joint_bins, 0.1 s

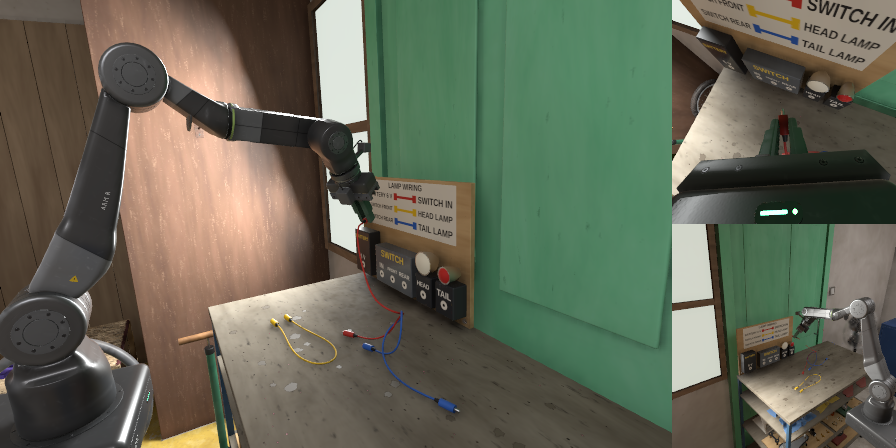R joints -11 33 66 15 52 -28, 701 97 288, 45 29 -84, 54 -84 0, 12. Torso joints 484. Base. Camera 354 -707 450, 31 93 -20, 94 -33 -7

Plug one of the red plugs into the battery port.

121 133 131 120 119 143 0 128 128 128 128
